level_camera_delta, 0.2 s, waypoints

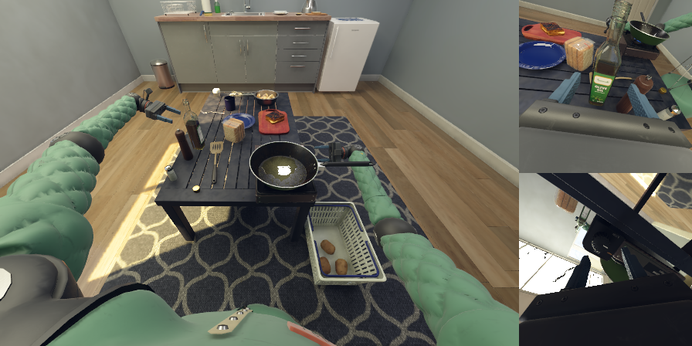R 307 609 740, -100 0 -4, 3 71 -71, 57. L -458 461 879, 94 33 -12, -13 0 -99, 86. Camera 654, 0 71 70, 100 1 0

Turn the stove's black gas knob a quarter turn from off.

done
